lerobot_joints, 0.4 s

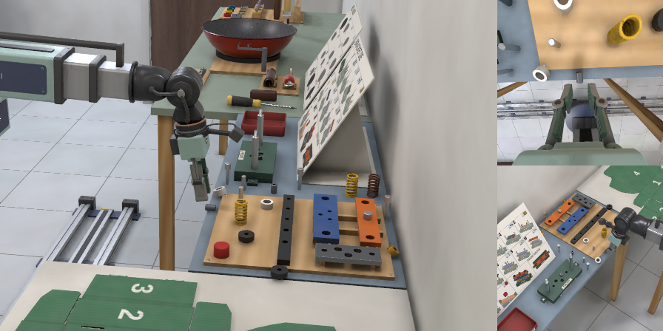R joints -1 87 46 46 0 -77 3, 641 12 846, 17 0 -98, -2 -100 0, 27. Torso joints 609. Camera 813 -1337 1487, -5 92 -39, 100 7 4
{"j1.pos": -1.3, "j2.pos": 87.0, "j3.pos": 46.0, "j4.pos": 46.1, "j5.pos": -0.4, "j6.pos": -77.0, "j7.pos": 2.5, "grip.pos": 28, "t1.pos": 609.4}

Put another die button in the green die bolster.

{"j1.pos": -1.3, "j2.pos": 84.8, "j3.pos": 47.1, "j4.pos": 47.1, "j5.pos": -0.1, "j6.pos": -74.8, "j7.pos": 1.0, "grip.pos": 28, "t1.pos": 609.4}
